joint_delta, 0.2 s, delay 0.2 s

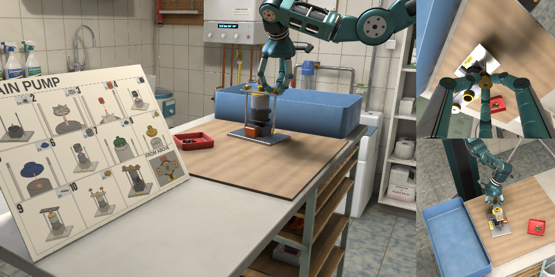R joints -25 52 56 -42 -108 -96, 601 163 176, 0 1 -100, -29 96 1, 22, tips 0 -19 152, 17 10 152, -16 10 152. Torso joints 811. Base. Camera -91 1160 371, 67 -68 -29, -71 -70 2

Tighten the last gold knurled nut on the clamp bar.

R500495513499507476503t500498500i501500500m499500500 B500500500
